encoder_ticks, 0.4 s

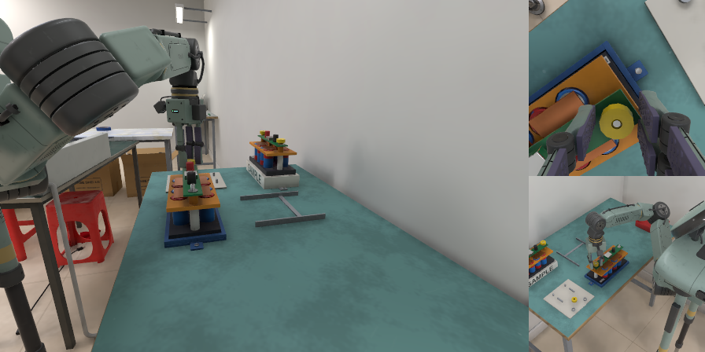R joints 54 114 -63 120 124 -99 110, 563 92 123, 0 0 -100, 57 82 0, 37. Torso joints 518. Camera 550 -599 284, 29 91 -29, 96 -29 2
2657,3341,1326,3416,3460,925,3299,37,518

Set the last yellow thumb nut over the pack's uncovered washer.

2623,3350,1359,3373,3476,878,3228,40,518
